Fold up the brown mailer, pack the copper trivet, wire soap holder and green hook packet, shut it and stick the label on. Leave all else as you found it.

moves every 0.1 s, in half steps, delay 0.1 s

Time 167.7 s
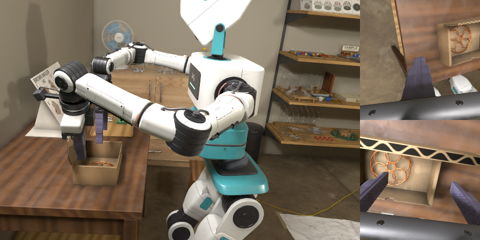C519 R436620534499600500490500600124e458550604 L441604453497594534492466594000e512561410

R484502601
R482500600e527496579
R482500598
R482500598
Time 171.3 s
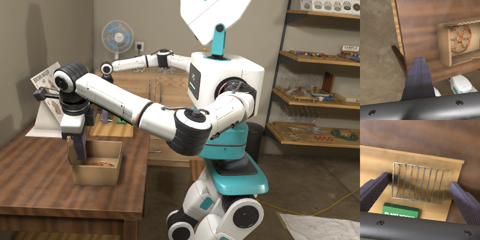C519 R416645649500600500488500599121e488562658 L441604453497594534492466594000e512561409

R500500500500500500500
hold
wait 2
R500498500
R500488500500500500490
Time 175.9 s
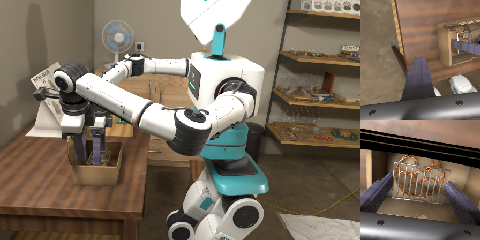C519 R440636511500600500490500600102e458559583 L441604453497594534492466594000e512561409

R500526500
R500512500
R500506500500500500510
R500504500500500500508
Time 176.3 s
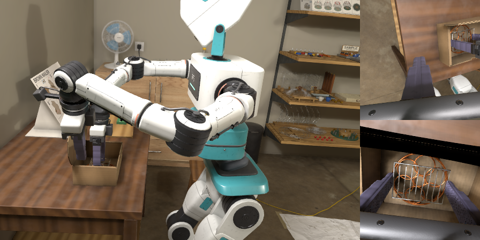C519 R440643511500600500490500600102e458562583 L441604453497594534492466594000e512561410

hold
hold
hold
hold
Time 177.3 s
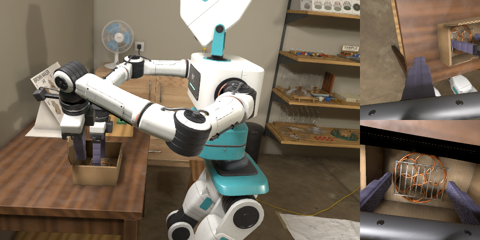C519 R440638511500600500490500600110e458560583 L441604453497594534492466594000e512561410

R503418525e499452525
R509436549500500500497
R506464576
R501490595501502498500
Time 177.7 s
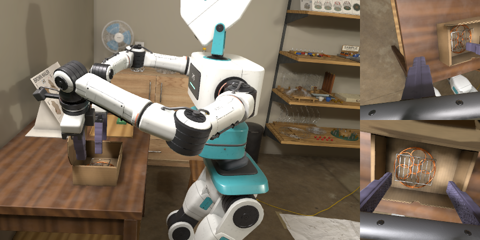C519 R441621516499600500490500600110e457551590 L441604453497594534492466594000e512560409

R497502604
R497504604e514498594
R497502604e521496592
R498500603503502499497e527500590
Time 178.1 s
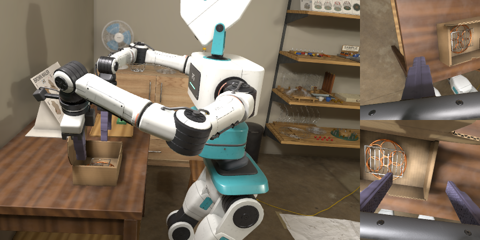C519 R440620538499600499491501600107e459550612 L441604453497594534492466594000e512561409

R500502603e533500586
R499502605
R497500604
R498500603501500498497
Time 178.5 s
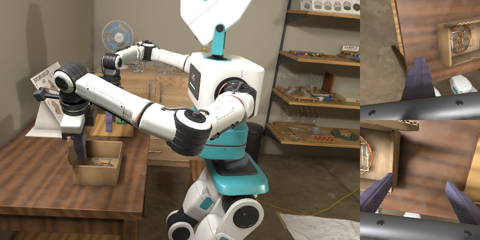C519 R440620561499600500492500600104e466550632 L441604453497594534492466594000e512561409

R498502603
R498502603
R498502603502502501500e559504562
R498502603502502501497e561500557
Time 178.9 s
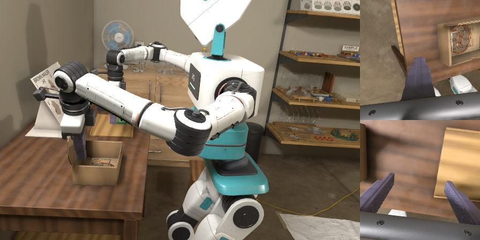C519 R439620584500600499492501600101e478553649 L441604453497594534492466594000e512561409

R498500603
R498500603
R497500604501502498500
R497502604501502498497
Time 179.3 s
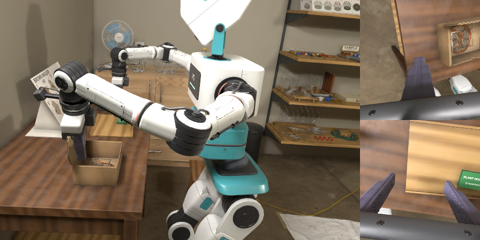C519 R439621607500600499493500600098e492554661 L441604453497594534492466594000e512561409

R498502603502502501500
R499502601
R499510599
R498526592
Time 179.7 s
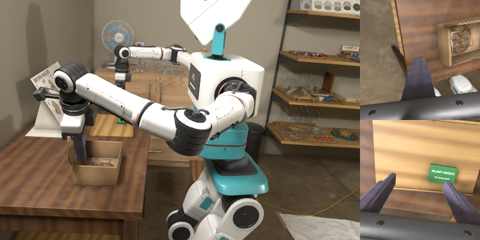C519 R438621630500600499494501600095e504557667 L441604453497594534492466594000e512561409

R499558558
R500580522
R500558504
hold
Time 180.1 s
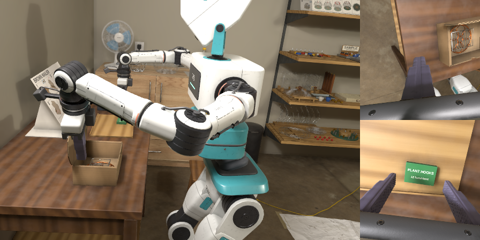C519 R438632643500600500494500600095e508559669 L441604453497594534492466594000e512561409

hold
hold
R499526502500502500500
R499550502
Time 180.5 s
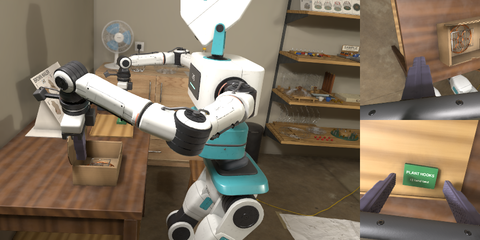C519 R438635643500600500494500600095e508560669 L441604453497594534492466594000e512561409

R500546500
R498530499
R500518500
R500510500
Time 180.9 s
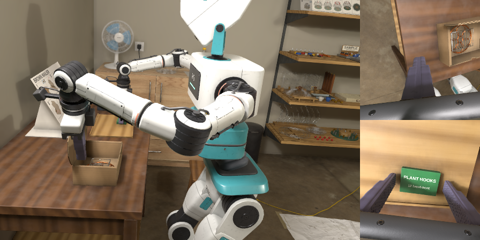C519 R438644643500600500495500600095e507561668 L441604453497594534492466594000e512561409

hold
hold
R501500498500500500471
hold
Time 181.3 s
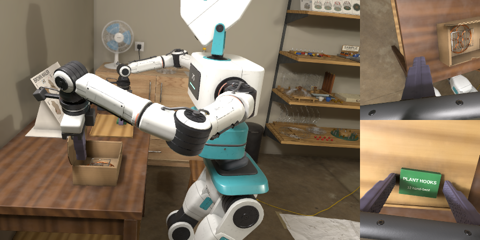C519 R438645643500600500495500600095e507561668 L441604453497594534492466594000e512561409

hold
hold
hold
hold
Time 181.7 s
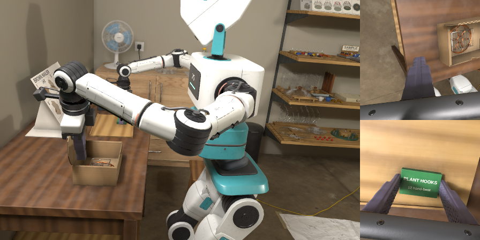C519 R438645643500600500495500600074e507561668 L441604453497594534492466594000e512561409

R500498500
R500488500
R500472500
R500442500
R499414497e506482502 Le498500499
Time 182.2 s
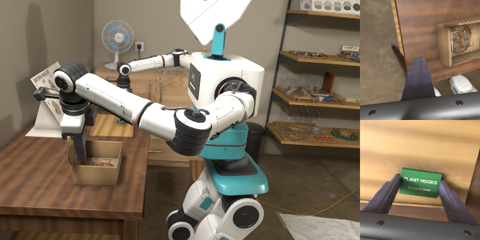C519 R438642643500600500495500600074e507561669 L441604453497594534492466594000e512561409

R500408489501504498500e501482498
R500418474501510498500e491486494
R501450449500520500500e482486491
R501478427500530500500e472488489
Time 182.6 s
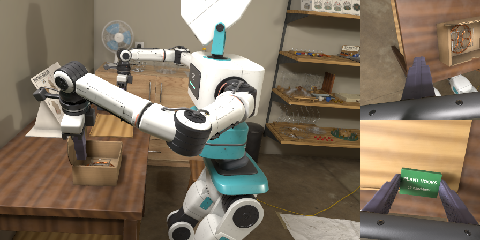C519 R438624640500600500498500600074e507558669 L441604453497594534492466594000e512561410

R501494416500534500500e465496486
R501502412498534499500e460498482
R499502409498534499500e457492479
R501500410498536499500
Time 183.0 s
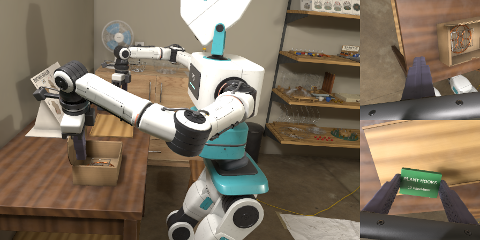C519 R438621623500600501523499597074e500556665 L441604453497594534492466594000e512561410

R501500412498536499500
R501500412498534499500
R501502410500534500500
R501502410499536502500
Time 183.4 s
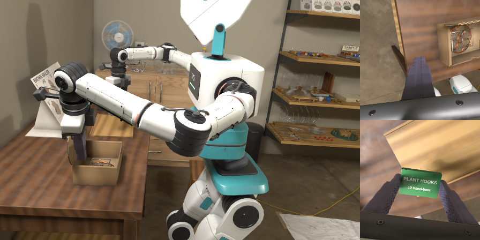C519 R438621603500600500548500588074e489554658 L441604453497594534492466594000e512561410

R501500412499536502500e452488457
R501500412498536499500e451486450
R501500412498536499500e452490447
R501502412500534500500e454494443
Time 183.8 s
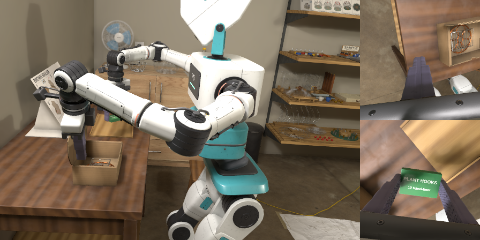C519 R439621583500600501570500571074e477552648 L441604454497594534492466594000e512561410

R501500412499534502500e456492437
R501500412497536501500
R501500412498536499500
R501500412500534500500
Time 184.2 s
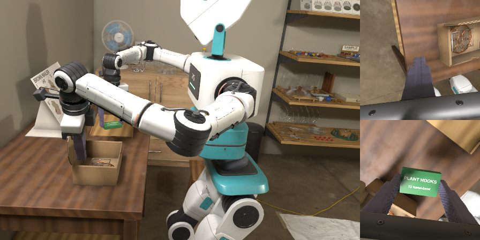C519 R439622564500600500587500550074e467550633 L441604453497594534492466594000e512561410

R501500412499534502500
R501500410499534502500
R501500410497536501500e479494418
R500500418497532501500e486492428
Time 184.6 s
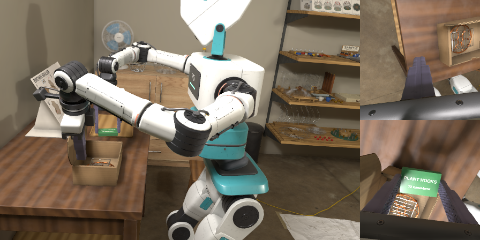C519 R439622544500600501597499525074e460550616 L441604453497594534492466594000e512561410

R500500451499520502500
hold
hold
hold
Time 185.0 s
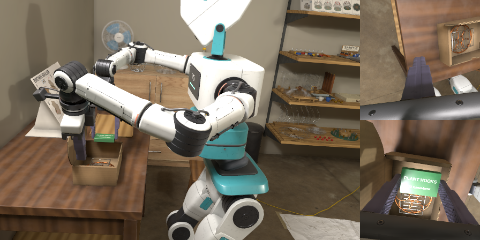C519 R440622532500600501600500509074e458549605 L441604453497594534492466594000e512561410

R496524499
R494550500
R496564500
R498566499
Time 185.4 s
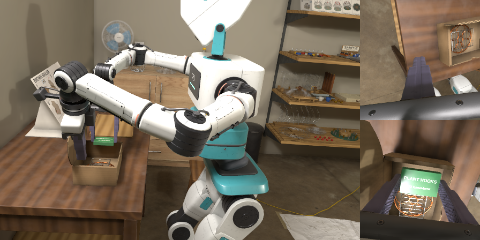C519 R439627533500600500600500509074e458552605 L441604453497594534492466594000e512561410

R500566500
R500564500
R500546500e500522496
R500528500e500508496
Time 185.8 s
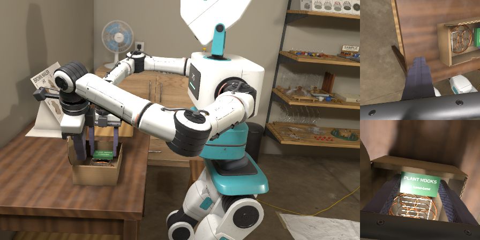C519 R439642533500600501600500509074e457560604 L441604453497594534492466594000e512561410

R500514500
R500508500498502499510
R500508500498502499508
R500508500500500500500
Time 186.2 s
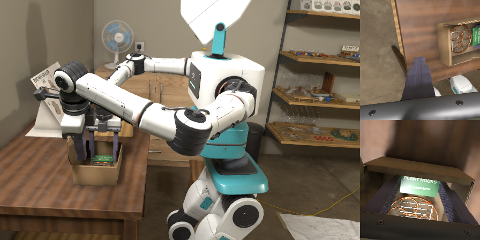C519 R439645533500600500600500509074e457561603 L441604453497594534492466594000e512561410

hold
hold
hold
hold
R500478500 L492472525493498508500
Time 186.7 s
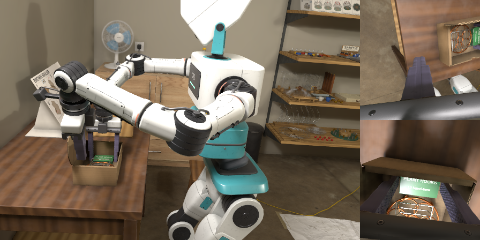C519 R439646533500600500600500509082e457562603 L441604453497594534492466594000e512561409

R500456500 L486444551487496516500
R502442501 L484432562486494520500
R502440501 L485434561486494520500
R498438499 L483434560484496519500
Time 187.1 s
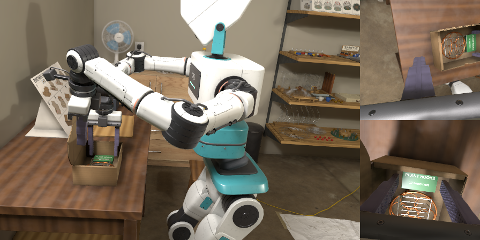C519 R439638533500600500600500509082e457558604 L439594462487596526492473596000e509557411

R501436503500498500463e503466508 L482436562484496517500
R503432520499494502500e507460524 L480442565486494518500e464456537
R504434538497486501460e512464546 L476452570486496518500
R500452554495476502500 L472464577485498516500
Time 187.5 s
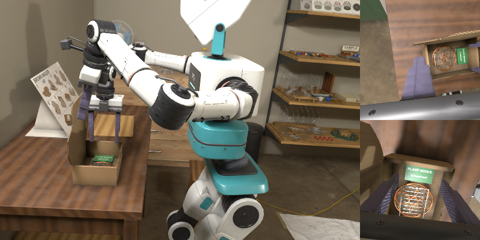C519 R439624534499600500599501511082e458551607 L434580476472595514491483598000e501548418

R495472567494468504460 L466478581487498512500
R493482572494464504472 L463488582488500508500
R492482570494464504479 L463494582490500509500
R492482570493464506500 L463496582489500511500
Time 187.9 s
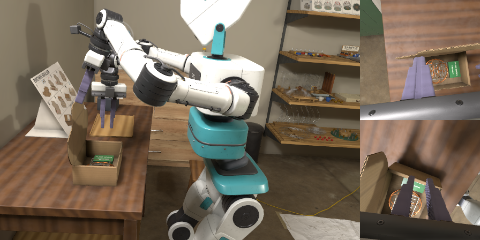C519 R438616548496600494594505533022e463548624 L427575494464593503491493599000e490540433

R493482571495464507489 L465496577489500511500
R493482571496464505500 L479498548493500506500
R493482566494464504500
R495486541494464504500e530500538 L499500497
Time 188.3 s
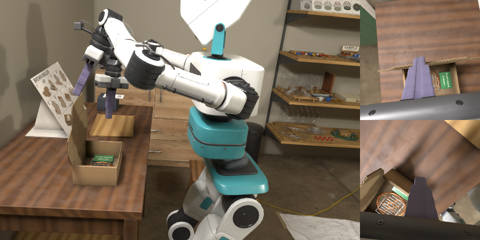C519 R436612564494599488581512557000e471550640 L420574509459591496491501600000e483536449

R496492516496466505500
R496494505495468507500
R497492503493466506500
R499492504494466504500
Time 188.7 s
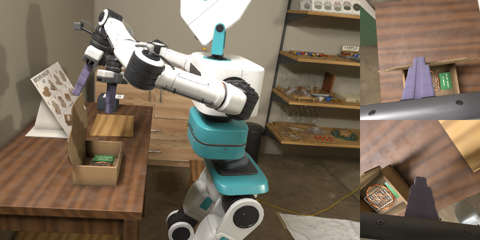C519 R435609570494598482563518576000e477551647 L420574509458591496491500600000e483537449

R499494504494466504500
R497494503494466504500
R496494505493468506500
R498494506493468506500
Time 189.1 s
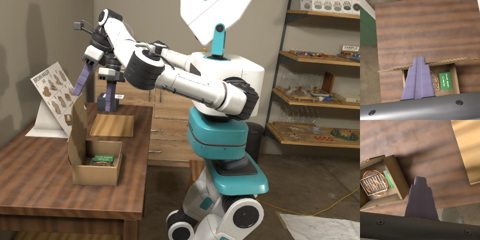C519 R435608570496597475540524589000e478552649 L420574509458591496491500600000e483537449

R499494504494468504500
R497496501497480503500
hold
hold
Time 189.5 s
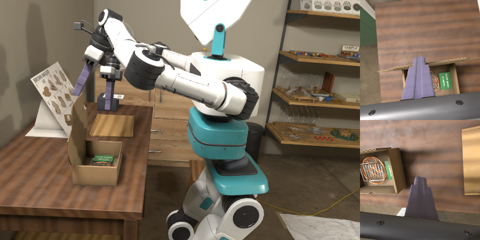C519 R434607571499596471519529594000e480554650 L420574509458591496491500600000e483537449

L500516500
L502532501
L503530499
L503518499
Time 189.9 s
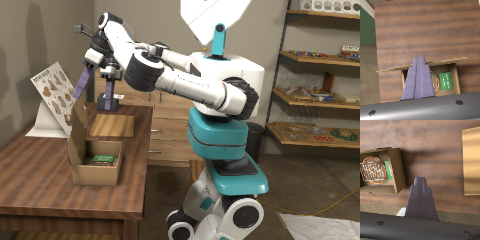C519 R434607571498596471519529594000e480554650 L420578509458591496491500600000e482538448

L507520498
L511524500
L517528500
L523530501
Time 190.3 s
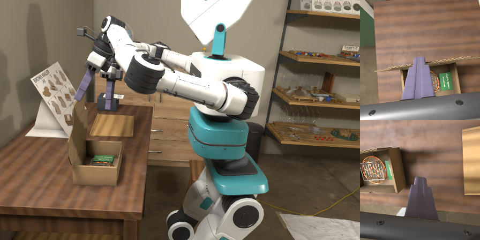C519 R434606571498596471519529594000e480554650 L422578509456590497491500600000e483539446

L530534501
R497502501 L536540501
L538552502
R496500499 L536560501
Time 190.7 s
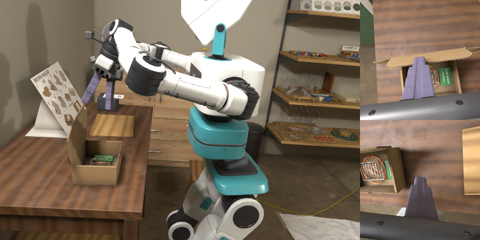C519 R434607571498596471519529594000e480554651 L428581509456590496491500600000e484540444

R489500496500496500500 L530564501
R481502493499492502500 L519568501
R476502490497490501500 L504568500
R473502492497490501500 L494552498
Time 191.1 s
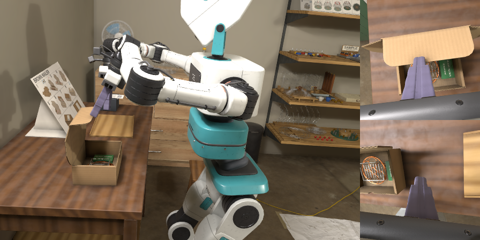C519 R432607570499596470516529594000e478554649 L435594510458590496491500600000e484546441

R475502492499490502500e488496487 L494490498
R478502491499490502500e490492487 L498430495
R478502491497492503500e490496487 L495414479504502495500
R475502492497492503500e485506483 L491432453508502490500
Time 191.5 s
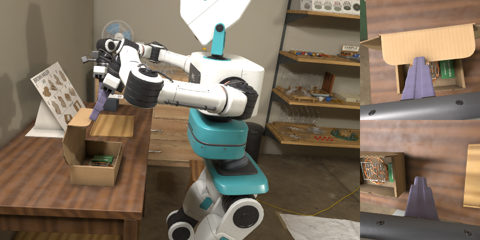C519 R427607568500595469508531595000e475553646 L434593509458591496491500600000e484545441

R474500490499490502500e487504484 L493464426515502484500
R476502490499490502500 L500492408519502480500
R476502490499490502500 L503504400521502478500
R478502491497490501500 L500506403520502478500
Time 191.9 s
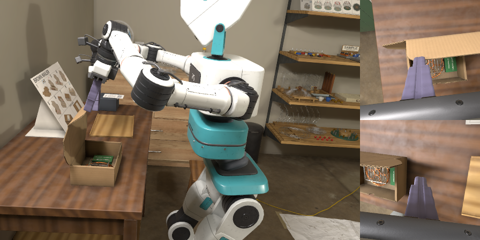C519 R421607567501595468501532595000e472554642 L433583494469595507492490599000e491545430

R478502491497492503500 L493522409520504478500
R478502489499492504500 L485542419520506476500
R483500484499492502500 L475560432520506476500
R489500478 L469572449518506477500
